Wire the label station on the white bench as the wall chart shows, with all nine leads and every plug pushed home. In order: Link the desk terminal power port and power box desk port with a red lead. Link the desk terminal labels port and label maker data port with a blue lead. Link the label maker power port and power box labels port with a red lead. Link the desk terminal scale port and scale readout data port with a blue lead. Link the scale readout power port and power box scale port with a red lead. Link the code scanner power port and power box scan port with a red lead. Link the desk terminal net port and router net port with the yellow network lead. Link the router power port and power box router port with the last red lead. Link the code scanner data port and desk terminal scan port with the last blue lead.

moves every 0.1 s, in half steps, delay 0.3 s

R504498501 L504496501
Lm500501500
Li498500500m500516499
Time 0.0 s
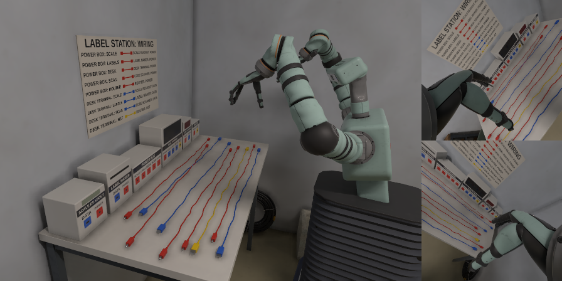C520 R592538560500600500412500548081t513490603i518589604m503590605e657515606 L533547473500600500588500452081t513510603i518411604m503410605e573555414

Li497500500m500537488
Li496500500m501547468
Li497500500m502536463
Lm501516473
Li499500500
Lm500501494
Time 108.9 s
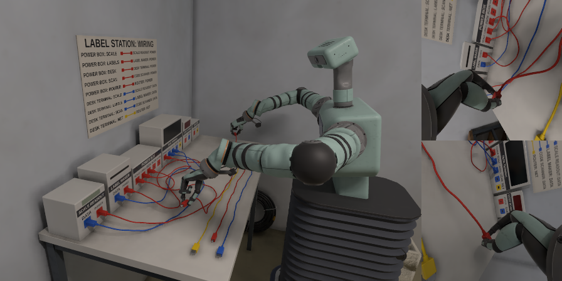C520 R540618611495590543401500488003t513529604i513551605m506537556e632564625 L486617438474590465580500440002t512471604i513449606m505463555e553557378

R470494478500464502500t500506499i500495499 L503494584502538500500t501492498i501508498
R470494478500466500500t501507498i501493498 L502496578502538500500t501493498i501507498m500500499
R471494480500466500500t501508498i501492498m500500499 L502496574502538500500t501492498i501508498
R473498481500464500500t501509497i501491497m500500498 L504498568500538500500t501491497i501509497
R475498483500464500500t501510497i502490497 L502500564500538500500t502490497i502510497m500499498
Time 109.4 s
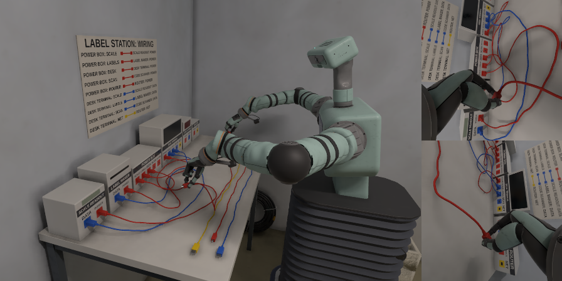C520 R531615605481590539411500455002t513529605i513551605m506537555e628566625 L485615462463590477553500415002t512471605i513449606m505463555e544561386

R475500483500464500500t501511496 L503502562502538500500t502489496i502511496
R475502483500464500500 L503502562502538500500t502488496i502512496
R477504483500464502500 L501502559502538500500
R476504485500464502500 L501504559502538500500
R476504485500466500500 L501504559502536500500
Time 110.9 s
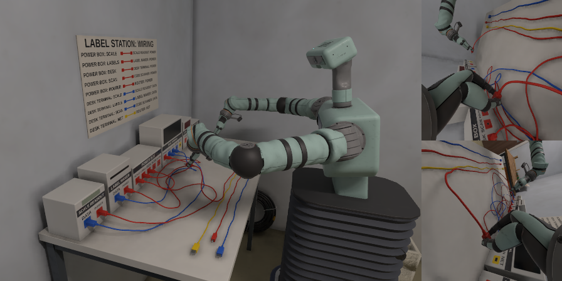C520 R512619594459590513470500404002t513529605i513550605m506537553e607578619 L485619505459590513470500404002t512470604i514450606m505462553e528573413

hold
L503498496t501493498i501505498m500500502
hold
hold
hold
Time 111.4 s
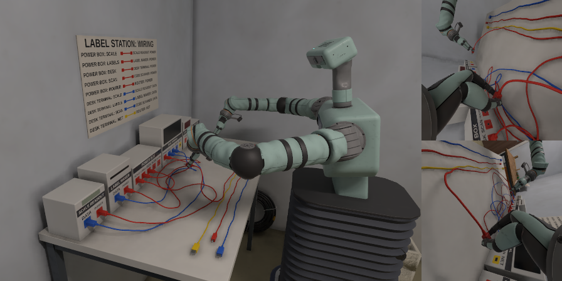C520 R512619594459590513470500405003t513529605i513551605m506537555e607578619 L485619504459590513470501404002t513471605i513450605m505463555e528573413

hold
B504499500
B514497500
B527493499
B539490499
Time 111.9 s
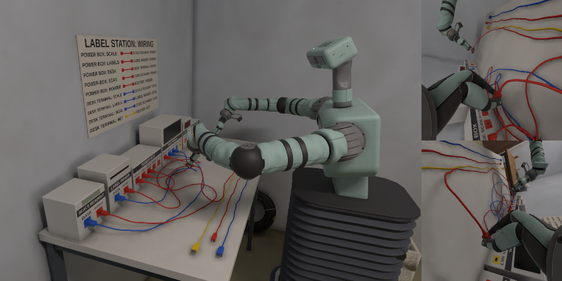C520 R512618594458590513470500405003t513529605i513551605m506537555e607578619 L484618504458590513470501404002t513471605i513449605m505463556e528573413

B546489499
L497500504498500500500 B546490499
B541491499
B530493500
B516496500
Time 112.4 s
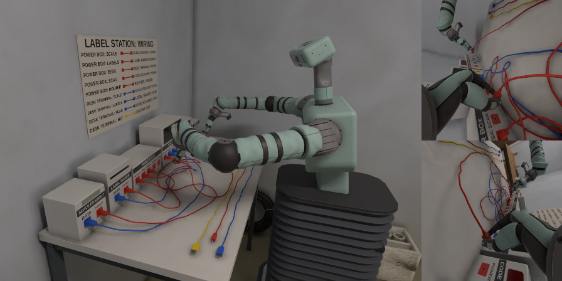C520 R493620606459590513470500405003t513529605i513551605m506537555e589578630 L465620517459590513470500405002t513471605i513449605m505463556e509573425

hold
hold
hold
hold
hold
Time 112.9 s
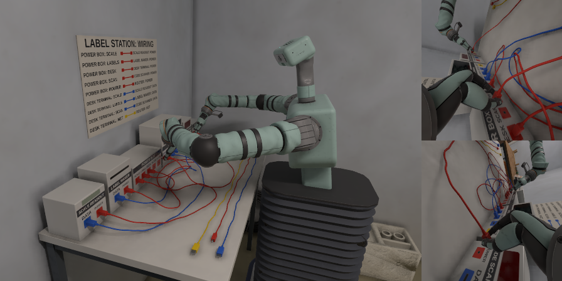C520 R487618610458590513470500405003t513529605i513551605m506537555e583577635 L459618520458590513470500405002t513471605i513449605m505463556e502572428

hold
hold
Lt500494499
hold
hold
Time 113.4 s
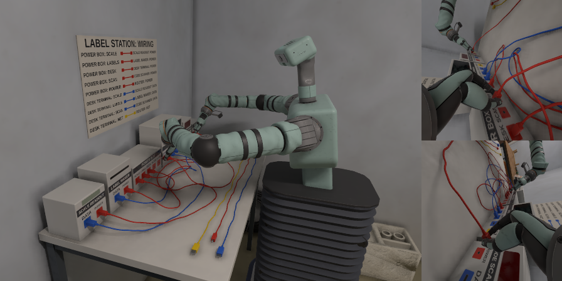C520 R487619610459590513470500405003t513529605i513551605m506537555e582578635 L459619520459590513470500405002t513471605i513449605m505463556e502573429

hold
R496518501498498498500 L496520501
R491540502497496493500 L489542502498498498500
R485554505498496491500 L483552505499498496500
R480552508500496492500 L476552508499498496500
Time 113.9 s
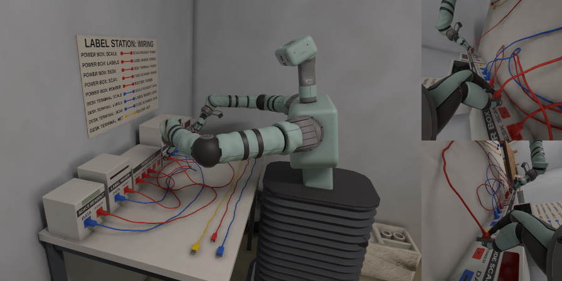C520 R486620610459590512470500404003t513529605i513551605m506537555e581579634 L458621520459590513470500405002t513471605i513449605m505463556e502574429

R476532508i501494498m499500501 L474532507t500493497i501507498
R477508506500500500500t500506498i501493497 L478508506t500492497i501508498
R483498505t500507498i501492497m500500499 L483496505t500491497i501509498m500500499
R489494504t500505499i501495499m500500499 L489496504t501492498i501508498m500500498
R491496502 L489496502t501495498i501506498m500500499
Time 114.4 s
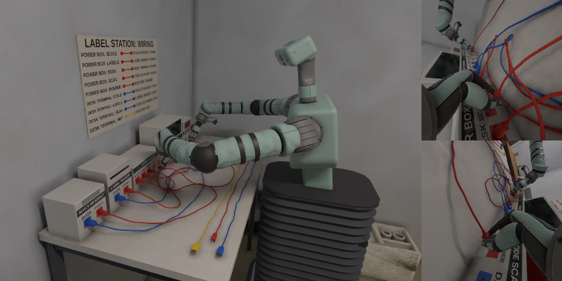C520 R480632612464593510473500404003t513529605i513550605m505537556e573585629 L452632522461592511471500404002t513470605i513449605m505463556e501581436

R491496502m500500501 L491496502
R494496499 Lt500494498i501506498m500500501
Rt499505498 L498498500
Rt499506498i501493498 Lt499492498i501506498
Rt499507497i501492497m500500499 Lt499491498i501508498
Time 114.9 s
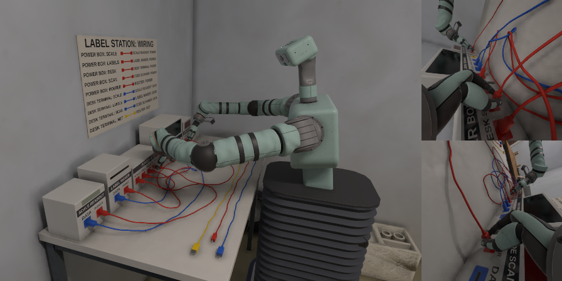C520 R478631613464593510473500404003t514529605i514550605m505537555e570585627 L449631523461591511471500404002t514471604i513450605m505463555e501582439

R500498500t499511497i502489496 L498498500t499488496i501511496
R498498502500498500500t500520492i503480491 L496498499500502500500t500479492i503520492
R497498504500494500500t502531484i505471483 L496498499500506500500t502469484i506530484
R495498503500492500500t502532483i505470482m500500499 L494498499502506500500t503467482i506532481m500500499
R496496501500494500500 L494498499502506500500m500500498
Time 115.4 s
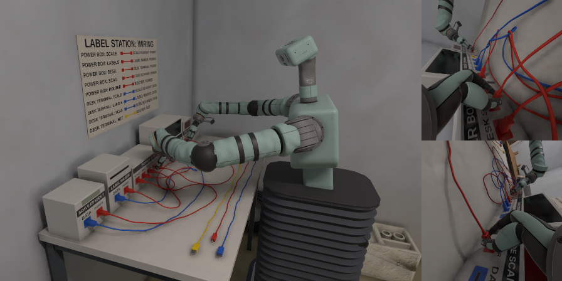C520 R478631613464593510474500404002t514529604i515550605m505537555e569585626 L449631523461591512471500404001t514470604i514450605m505463555e501582440

R494496501500494502500i505470482m500501498 L494500499500506502500
R493498503500494502500 L492500500500504502500
R491500504500496500500 L488500500500504500500
R487500506502496500500 L486500501
R485498505 L483500503500502500500
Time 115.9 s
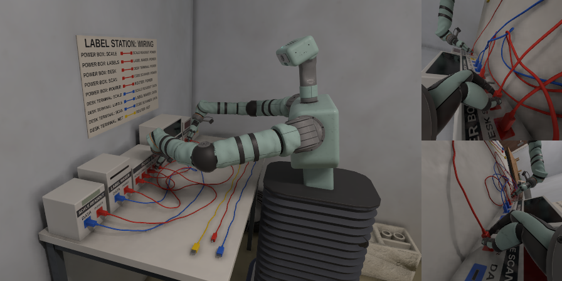C520 R477631614463593507480499402001t514531604i514549605m505538553e566585624 L448631523461591514465500406000t515469604i514450605m505463553e501583441

R483498505500500500500 L483502503
L486500501
Rt502531483
R491500506
hold
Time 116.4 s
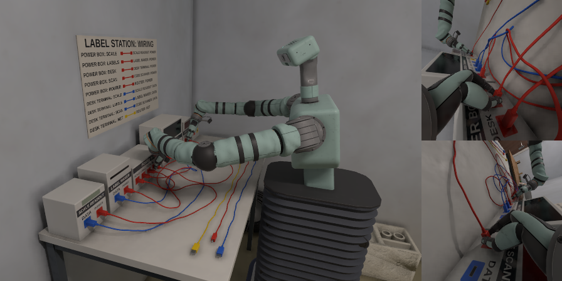C520 R475631614463593506482500402000t516531604i514550605m505538553e563585622 L446631524462591515463500407000t516469604i514450605m505463553e500584444

hold
R498500502t499523489i504475488 L496500499t500475488i504525487
R502500498t499508497i501491497 L502500498t500491497i501509497
R502500498t500499500i500501500 L502500498t500501500i500499500
R502496498i500501500 L502496498
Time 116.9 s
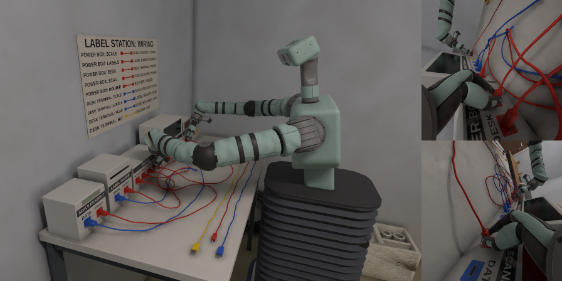C520 R475631614463593507482500402000t517532604i514550605m505538553e563585622 L447631524462591515463500407000t516469604i514450605m505463553e500584444

R507480497500504500500t500499500i500502500 L509478496500498500500
R513464494500510500500i500500499 L520454492500494500500i500501500
R518458491500518502500t500497500i500503500 L537432485500484500500t500503500i500497500e500448455
R520464492502526502500t499495500m500499504e534478527 L550426473500476500500t499504500m500501504
R520472492502532500500t497493500i499504500m500498506 L541440447500470500500t498509500i499493500m500500505
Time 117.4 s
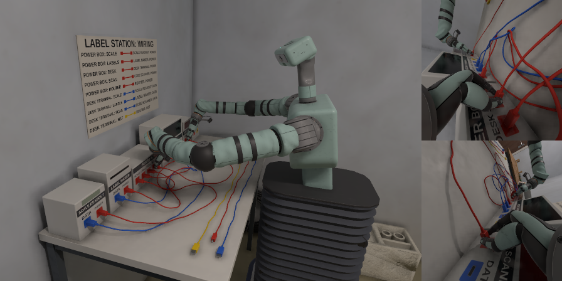C520 R476628614464593508478500402004t517529604i514553605m505538553e567584626 L448627523462591514466500406002t516470604i514448606m505463553e500580439

R518476491500532500500i499502500m500498506 L521462422500466500500t497507500i499496500m500500505
R514478492500532500500t497496500m500500505 L503480407500464500500m500500505
R514480492500534500500m500500504 L493492399500466500500m500500502
R516478491502534502500m500500502 L489498396500468498500m500500502
R516476491502532502500i500501500m500500502 L489498398498468500500m500500502
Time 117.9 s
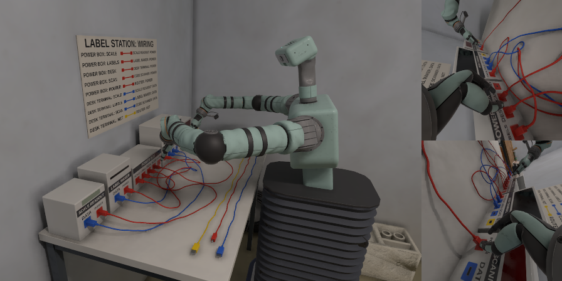C520 R481621613467592520451501413012t514523604i513557605m506536559e577577633 L456614507458591502494500400013t514479604i513442606m506463559e506566419

R516478491500532500500 L489498398498468500500
R516480491500534500500 L489500398498468500500
R519482487502534500500 L489500398500468500500
R519486483502534500500t500499500 L487498398500468500500
R520490479500534500500 L489498398498468500500
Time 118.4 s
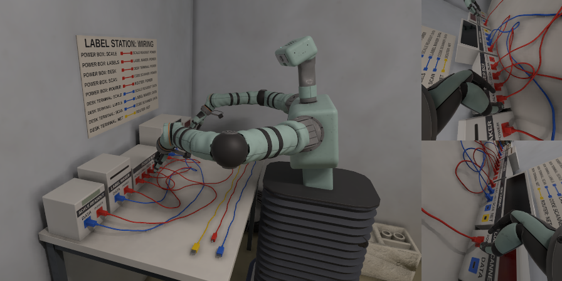C520 R485616611474592530426501433013t513521604i513558605m506536562e582570635 L452614478460591489524500403014t513479604i513442606m506464562e517561402

R523494476500534500500 L489498398498468502500
R526498472502534500500 L489498398498468502500
R526498468502534502500 L487498398500468500500
R526498468500534502500 L487498398500468500500
R526500468500534500500 L488498400498468502500
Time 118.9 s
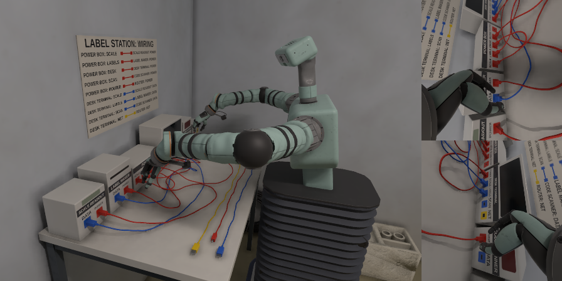C520 R491614605485591538409502460014t513521604i513558605m506536562e582568636 L449615449464591477552499415014t513479604i513442606m506464562e529555393

R527500466500534500500 L488498400498468502500
R527498466502534500500 L487498398498468502500
R529500467502534500500e461494480 L487498398500468500500
R529500465500534500500 L487496398500468500500
R529500467500534500500 L489498398498468502500
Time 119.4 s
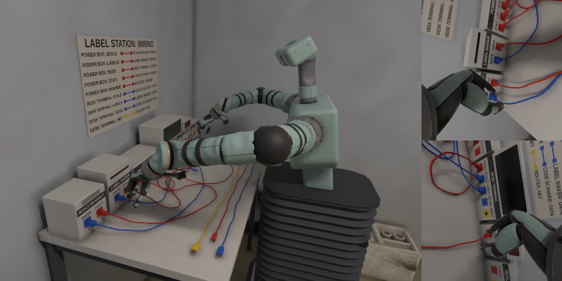C520 R498615596497591542400501491014t513521604i513558605m506536562e576568633 L445615421472590467576500435014t513479604i513442606m506464562e537552389

R528502469502534500500 L488498400498468502500
R523510474502532498500 L489504408498468502500
R516518481502528498500 L490514423498470502500
R510526492500520500500 L494526456498482502500e484510507
R504530499 L500530488e482510507
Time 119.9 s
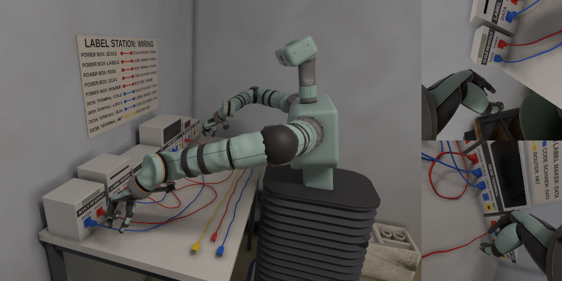C520 R506616588509590542402500522014t513521604i513558605m506536562e565566627 L442616393483590461592500460014t513479604i513442606m506464562e538552388

R504518501 L503516505500498500500e489510504
R504504501 L504504503500498500500
R504498501500500500500
hold
R502498500 L504496503
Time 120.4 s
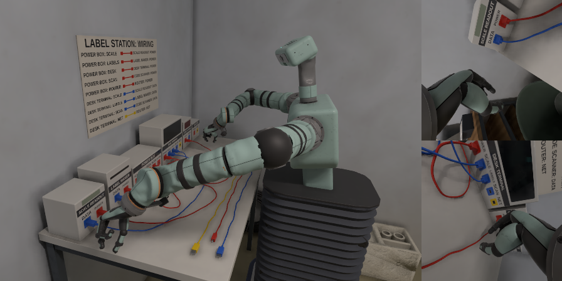C520 R507622586513590541405500531014t513521604i513558605m506536562e562569624 L441622387486590459595500469014t513479604i513442606m506464562e536554388

hold
hold
R504498503
hold
hold
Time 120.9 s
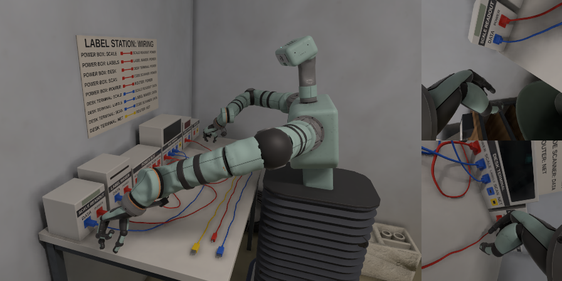C520 R507622586513590542405500531014t513521604i513558605m506536562e562569624 L441622387486590459595500469014t513479604i513442606m506464562e536554388

hold
B498498500
B491492500
B481483501
B471475501
B463468501
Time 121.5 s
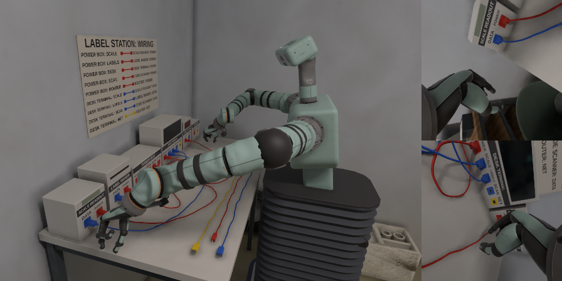C520 R507622587514590542405500531014t513521604i513558605m506536562e564569625 L441623387487590459595500469014t513479604i513442606m506464562e538553389

B458463501
B455460501
B454460501
B456462501
B460465501
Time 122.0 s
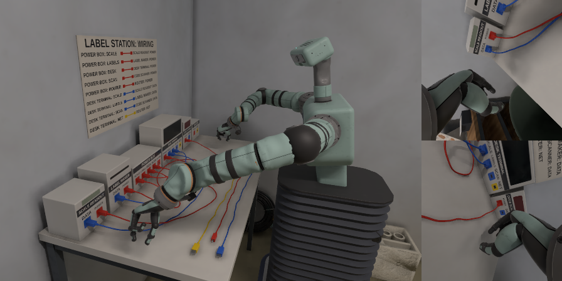C520 R531622597513590542405500530014t513521604i513558605m506536562e589569636 L466622397486590459595500469014t513479604i513442606m506464562e564553400

B466470501
B474477500
B484486500
hold
hold
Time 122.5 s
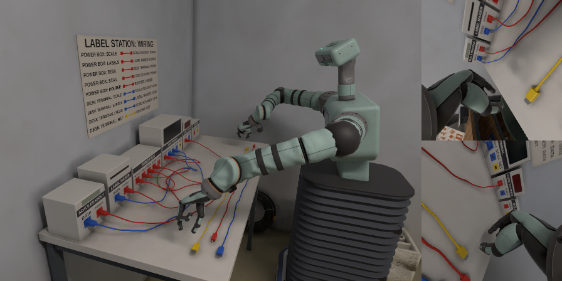C520 R557622608513590541405500530014t513521604i513558605m506536562e612569646 L493622408486590459595500469014t513479604i513442606m506464562e588554410

hold
hold
hold
hold
hold
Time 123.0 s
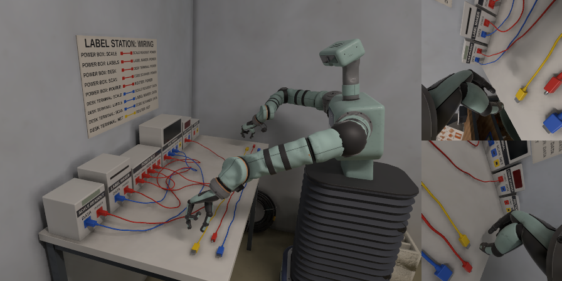C520 R558623609513590542405500530014t513521604i513558605m506536562e614569647 L494623409487590459595500469014t513479604i513442606m506464562e590554411

hold
hold
hold
R505514505 L503512505
R504532509 L502530509
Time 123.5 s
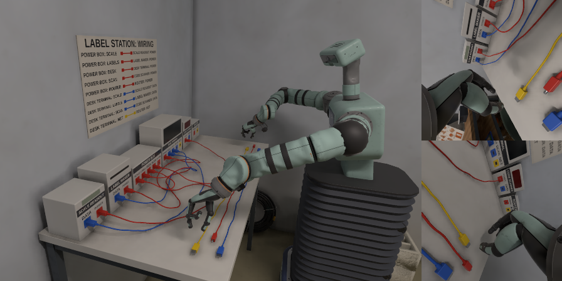C520 R559622609513590542405500530014t513521604i513558605m506536562e614569647 L495622409487590459595500469014t513479604i513442606m506464562e590554411

R504548511 L502546513
R504558511 L502556513
R503554507500502502500 L502554511
R504544503 L503542505
R504530501 L504528501
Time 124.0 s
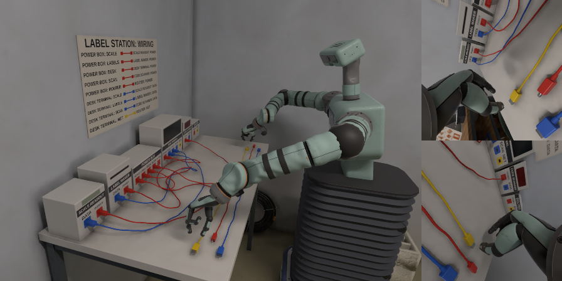C520 R559631611513590542405500530014t513521604i513558605m506536562e616575647 L495631411487590459595500469014t513479604i513442606m506464562e587558412

R504518501 L504518501
R502508502 L502506502
R502502502 L502500502
hold
Rt500501500i500497500 Lt500498500i500504500
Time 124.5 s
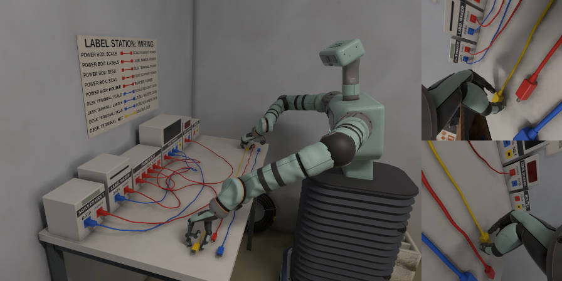C520 R559641611513590541405500531014t513521604i513558605m506536562e616581647 L495641412487590459595500469014t513479604i513442606m506464562e585563413

Rt500504500i500495500 Lt500496500i500506500
Ri500495500 Li500506500
Ri500495500 Lt500496500i501507499
Rt499503500i500495500 Lt500496500i501507499
Ri501495500 Li501507499
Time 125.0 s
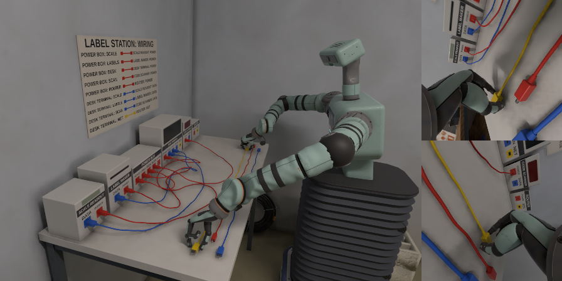C520 R559641611513590541405500531010t513523604i513555605m506536562e616581647 L494641412486590459595500469009t513477604i512446606m506464562e585563413

Rt500499500i500498499 Lt500498499i500503499
Rt501503499i501495498m500500499 Lt500494498i501507498m500500499
Rt501508498i501492497m500500498 Lt501490497i502511496m500500497
Rt501510498i501492498m500500497 Lt501490497
Rt501506499i501496499m500500497 Lt501490497i502512496m500500497
